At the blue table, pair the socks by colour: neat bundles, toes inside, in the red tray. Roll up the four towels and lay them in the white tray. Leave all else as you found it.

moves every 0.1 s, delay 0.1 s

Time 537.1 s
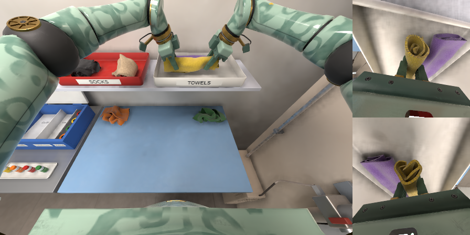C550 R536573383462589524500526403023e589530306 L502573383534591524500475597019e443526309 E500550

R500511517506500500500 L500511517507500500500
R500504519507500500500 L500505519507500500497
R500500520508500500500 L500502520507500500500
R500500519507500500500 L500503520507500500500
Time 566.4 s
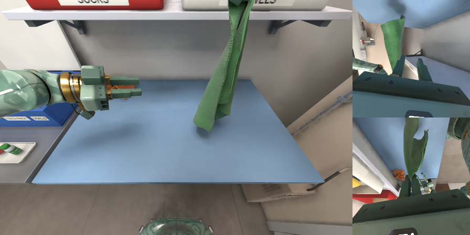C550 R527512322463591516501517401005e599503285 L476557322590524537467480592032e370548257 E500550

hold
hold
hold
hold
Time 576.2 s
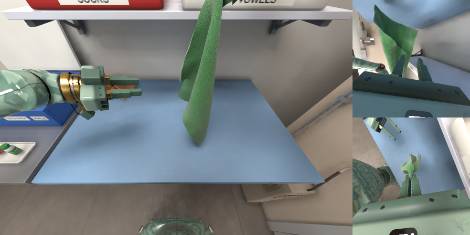C550 R527511318470595512525496597004e593506290 L476557322590524537467480592032e370549257 E500550

hold
hold
hold
hold
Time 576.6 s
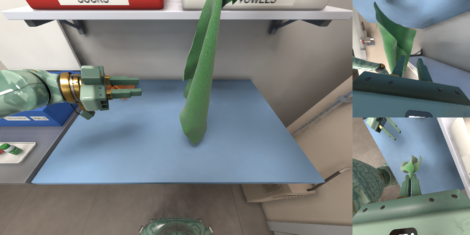C550 R527511318470595512525496597004e593506290 L476557322590524537467480592032e370549257 E500550

hold
hold
hold
hold
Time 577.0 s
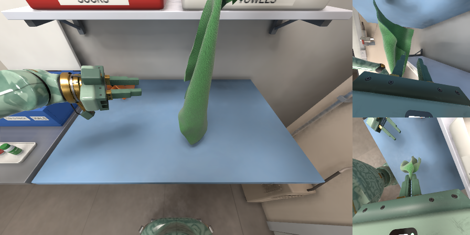C550 R527511318470595512525496597004e593506290 L476557322590524537467480592032e370549257 E500550

hold
hold
hold
hold
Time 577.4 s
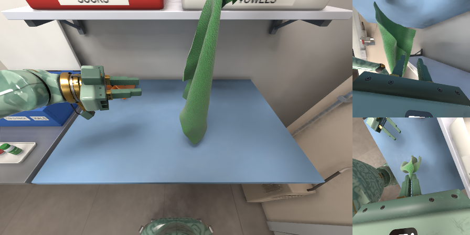C550 R527511318470595512525496597004e593506290 L476557322590524537467480592032e370549257 E500550

hold
hold
hold
hold
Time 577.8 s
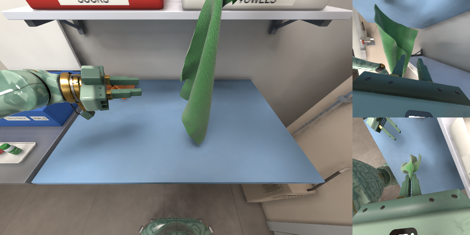C550 R527511318470595512525496597004e593506290 L476557322590524537467480592032e370549257 E500550

hold
hold
hold
hold
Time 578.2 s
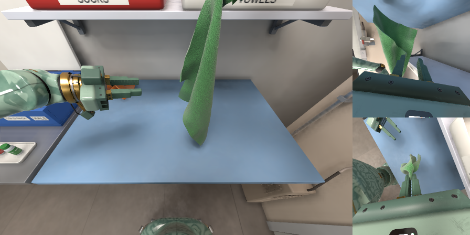C550 R527511318470595512525496597004e593506290 L476557322590524537467480592032e370549257 E500550

hold
hold
hold
hold
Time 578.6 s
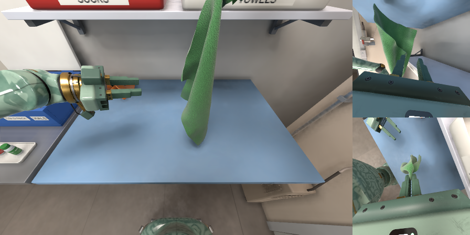C550 R527511318470595512525496597004e593506290 L476557322590524537467480592032e370549257 E500550

hold
hold
hold
hold
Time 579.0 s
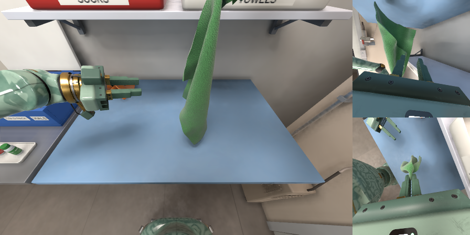C550 R527511318470595512525496597004e593506290 L476557322590524537467480592032e370549257 E500550

hold
hold
hold
hold
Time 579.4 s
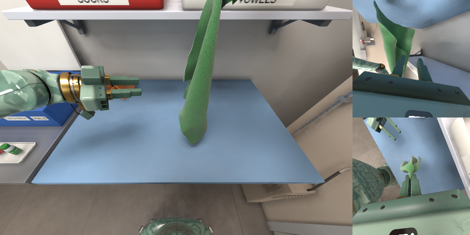C550 R527511318470595512525496597004e593506290 L476557322590524537467480592032e370549257 E500550

hold
hold
hold
hold
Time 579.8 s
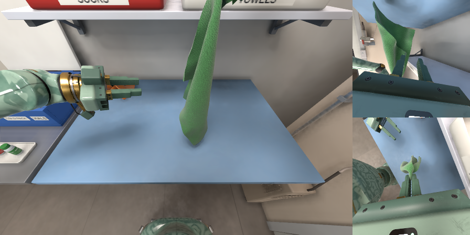C550 R527511318470595512525496597004e593506290 L476557322590524537467480592032e370549257 E500550

hold
hold
hold
hold
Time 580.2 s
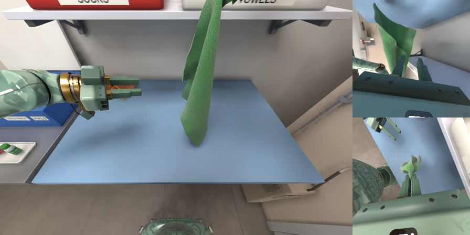C550 R527511318470595512525496597004e593506290 L476557322590524537467480592032e370549257 E500550

hold
hold
hold
hold
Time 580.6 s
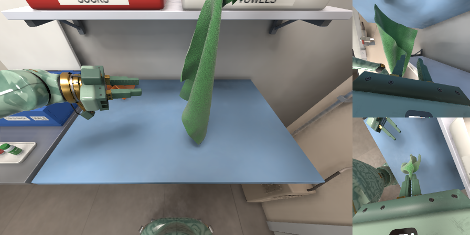C550 R527511318470595512525496597004e593506290 L476557322590524537467480592032e370549257 E500550

hold
hold
L506497499499499500500
L512495500497498499500
R500500499500501501500 L515495500496498499500
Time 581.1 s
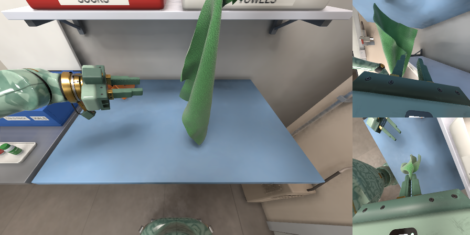C550 R527511318470595512525496597004e593506290 L478556322589524537467481592032e371549258 E500550

L517495499496498499500e506483514
L515495499497498499500e506466512
L508496499498498500500e503464505
Le502472500
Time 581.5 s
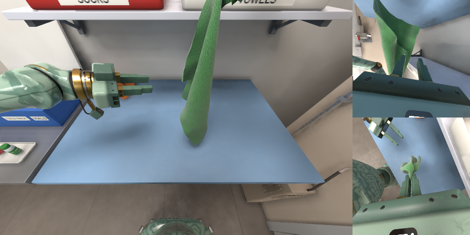C550 R527511318469594512526496597004e593507290 L484554322589525539463486592032e373541264 E500550

R500499499 Le502477499
Le503481500
L500499500e502485500
L500499500e502487500
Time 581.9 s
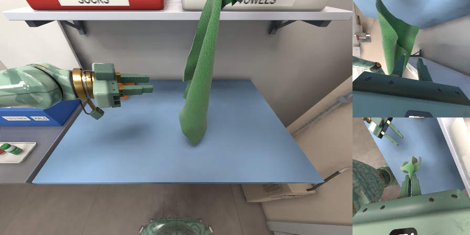C550 R527511318469594512526496597004e593507291 L484554322588525539463487592032e374531264 E500550

Re500500500 Le502488500
hold
hold
hold
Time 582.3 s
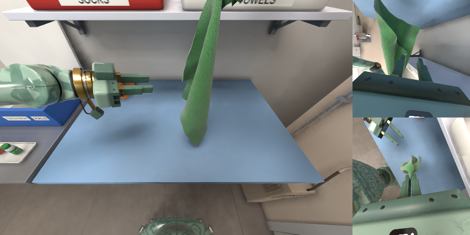C550 R527511318469594512526496597004e593507291 L484554322589525539463487592032e375527264 E500550

L507497500499498500497
L521492500495496499500e524457515
R501499499500500500500 L533488501493494498497e536446520
R501500500 L537489502491493498500
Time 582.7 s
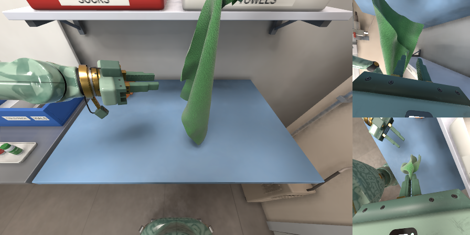C550 R527511318470595512526496597004e593507291 L488552322588525540461490592029e379518267 E500550

L530490500493494498500
L515494499
hold
R499499499 L499500499500500500500
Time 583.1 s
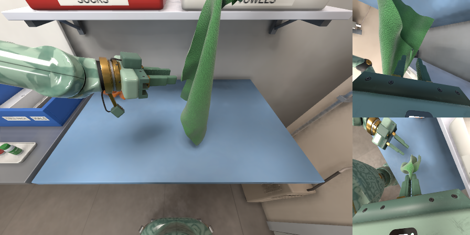C550 R527511318470594512526496597004e593507290 L500549323585528544454500589028e393502273 E500550

hold
hold
hold
L500499500
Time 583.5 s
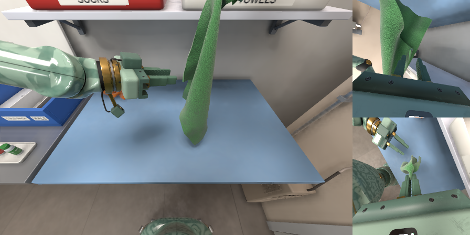C550 R527511318470595512526496597004e593507290 L500549323585528544454500589028e393501273 E500550

hold
hold
hold
hold
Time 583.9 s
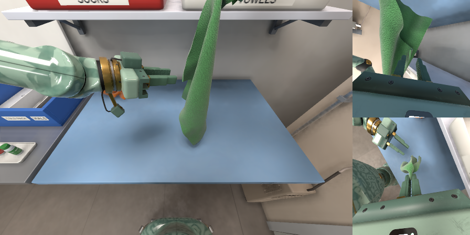C550 R527511318470595512526496597004e593507290 L500549323585528544454500589028e393501273 E500550

hold
hold
hold
hold
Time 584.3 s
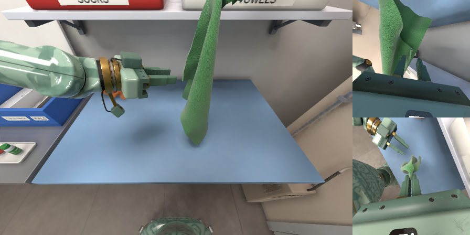C550 R527511318470595512526496597004e593507290 L500549323585528544454500589028e393501273 E500550

hold
hold
hold
hold
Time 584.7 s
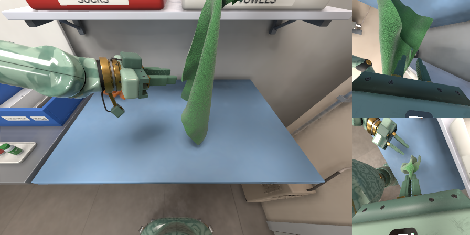C550 R527511318470595512526496597004e593507290 L500549323585528544454500589028e393501273 E500550

hold
hold
hold
hold
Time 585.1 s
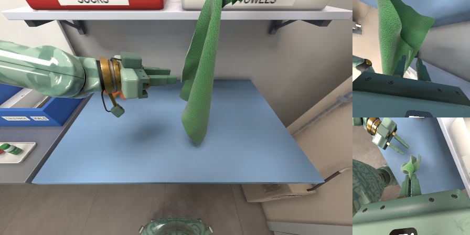C550 R527511318470595512526496597004e593507290 L500549323585528544454500589028e393501273 E500550

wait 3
L506501502
L512503505
L516504507
L516503507
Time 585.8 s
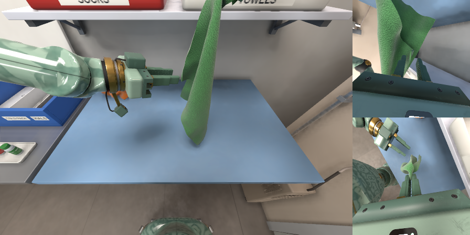C550 R527511318470595512526496597004e593507290 L502549324585528544454500589028e396501275 E500550

L515503507
L513503506
L509502504
hold
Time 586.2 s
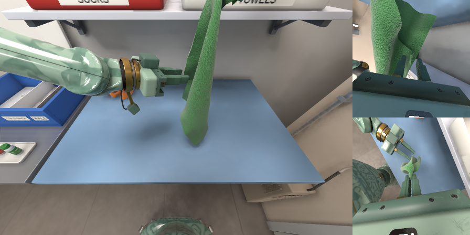C550 R527511318470595512526496597004e593507290 L509551328585528544454500589028e403501280 E500550

hold
hold
hold
hold
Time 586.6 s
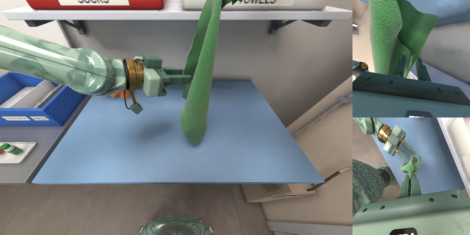C550 R527511318470595512526496597004e593507290 L510551328585528544454500589028e404501281 E500550

L499500500
hold
hold
hold
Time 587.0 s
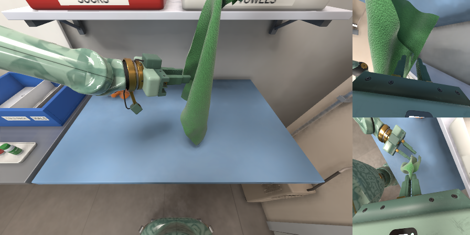C550 R527511318470595512526496597004e593507290 L509551328585528544454500589028e403501281 E500550

L500500499500500500472
hold
hold
hold
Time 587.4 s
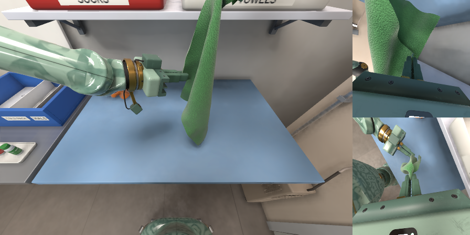C550 R527511318470595512526496597004e593507290 L509552328585528544454500589003e403501281 E500550

hold
hold
hold
hold
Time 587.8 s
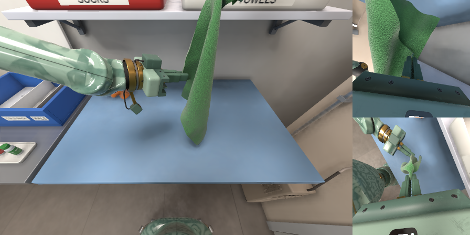C550 R527511318470595512526496597004e593507290 L509552328585528544454500589003e403501281 E500550

hold
hold
hold
hold
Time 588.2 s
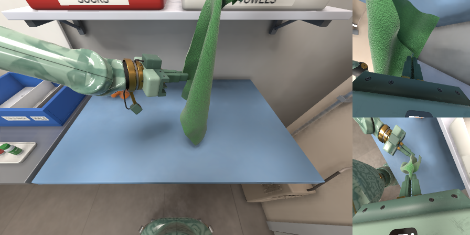C550 R527511318470595512526496597004e593507290 L509552328585528544454500589003e403501281 E500550

hold
R501499497501498500500 L494496496501501504500
R502499495503496500500 L488493493502503508500
R503499492504494501500 L485489490503504511500
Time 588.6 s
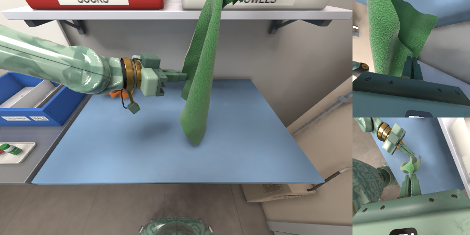C550 R527511317469594512524495597004e593507290 L508551327585530544455497589003e403500280 E500550

R504500491504493501500 L483488489504504512500
R504502491504493501500 L481486488505505514500
R503502491505492501500 L480485486505506515500
R502503490505491501500 L479483484504507516500
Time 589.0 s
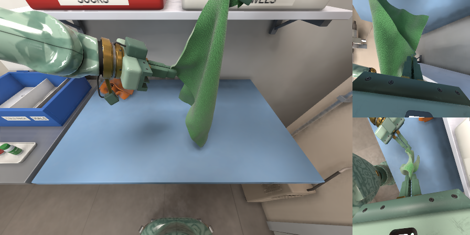C550 R528512314467593515514489598004e596509290 L500546323581543540463484592003e399492269 E500550

R502504490506491501500 L480481483504508517500e487494474
R501505490506491501500 L481480484504508517500e483503481
R500506491506491500500 L480479484505509517500e482510488
R499507491506491500500 L481478483504510517500e484512493
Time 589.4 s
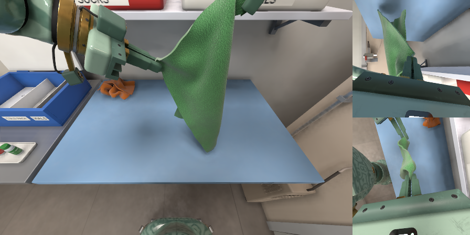C550 R529514310463591518501481598004e600513290 L491538316573559535479471593003e394489258 E500550

R498507491506491501500 L483478483503510516500e488510497
R497507491506491501500 L485479484503510515500e494506500
R496507492506492500500 L487479485502510514500e498503502
R495507492506492500500 L489480485502510513500e501500503
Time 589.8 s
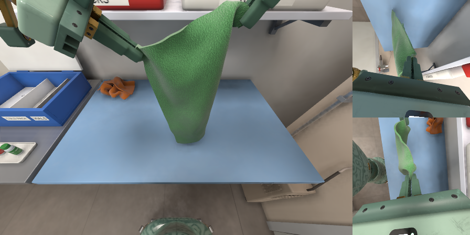C550 R528517307460589521490473596004e602517290 L485530310564571529497464593003e388493255 E500550

R495507493505493500500 L491482486501510512500e504498504
R495506494504494500500 L493484488501509510500e505499506
R495505495504495500500 L495486490501507508500e504500507
L497491494500504505500
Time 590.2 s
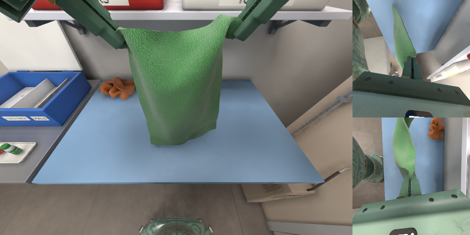C550 R526520304458587524480465592004e603519291 L480522305554581523517463591003e389493257 E500550

R499500498
hold
L500500500
hold
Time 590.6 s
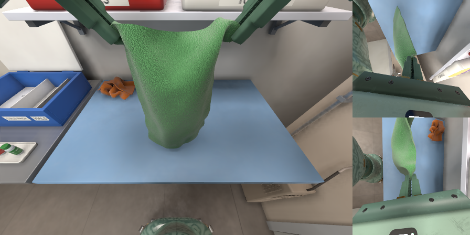C550 R525521304457587525479464591004e603520291 L479521304552583522520464591003e390493258 E500550

hold
hold
hold
hold
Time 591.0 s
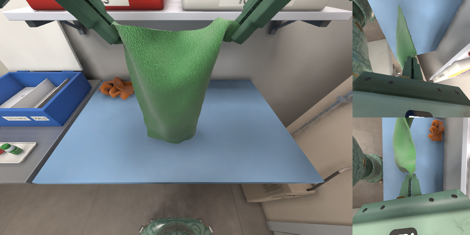C550 R525521304457587525479464591004e603520291 L479521304552583522520464591003e390493258 E500550

hold
hold
hold
hold
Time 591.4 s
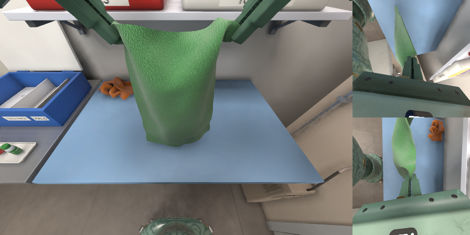C550 R525521304457587525479464591004e603520291 L479521304552583522520464591003e390493258 E500550

hold
hold
hold
hold
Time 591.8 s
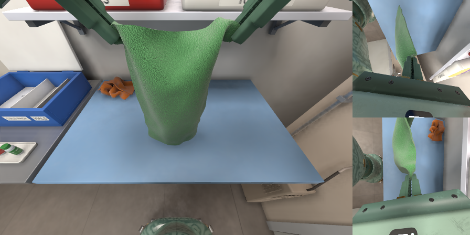C550 R525521304457587525479464591004e603520291 L479521304552583522520464591003e390493258 E500550

hold
hold
hold
hold
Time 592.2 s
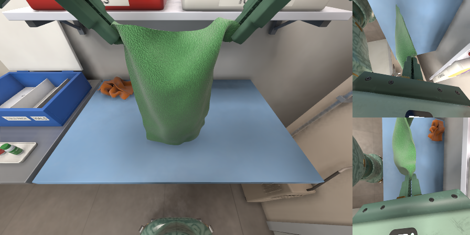C550 R525521304457587525479464591004e603520291 L479521304552583522520464591003e390493258 E500550

hold
hold
hold
hold
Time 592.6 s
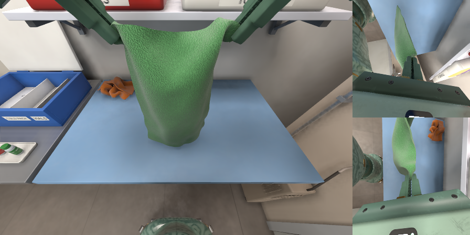C550 R525521304457587525479464591004e603520291 L479521304552583522520464591003e390493258 E500550

hold
hold
hold
hold
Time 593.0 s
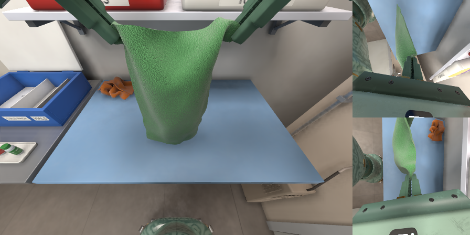C550 R525521304457587525479464591004e603520291 L479521304552583522520464591003e390493258 E500550

hold
hold
hold
hold
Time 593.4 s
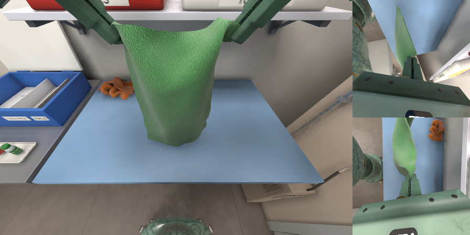C550 R525521304457587525479464591004e603520291 L479521304552583522520464591003e390493258 E500550

hold
hold
hold
hold
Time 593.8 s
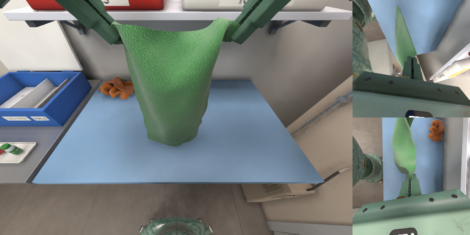C550 R525521304457587525479464591004e603520291 L479521304552583522520464591003e390493258 E500550

hold
hold
hold
hold
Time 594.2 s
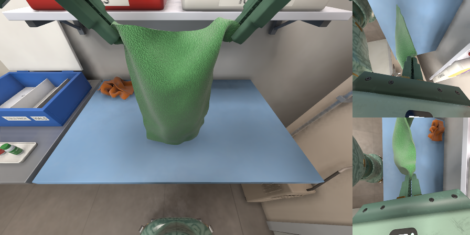C550 R525521304457587525479464591004e603520291 L479521304552583522520464591003e390493258 E500550

hold
hold
hold
hold
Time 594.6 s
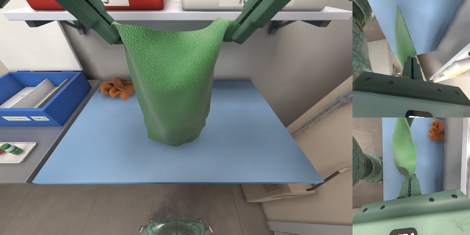C550 R525521304457587525479464591004e603520291 L479521304552583522520464591003e390493258 E500550

hold
hold
hold
hold
